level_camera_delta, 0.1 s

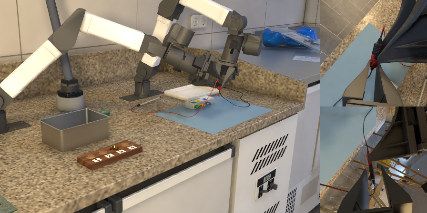R 185 297 1239, 90 42 8, 34 -80 49, 32. L 205 312 1260, -29 83 -47, -94 -15 32, 16. Camera 428, 1 30 95, 100 -2 0

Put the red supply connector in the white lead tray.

R483512498500499504500 L499498501500501499490
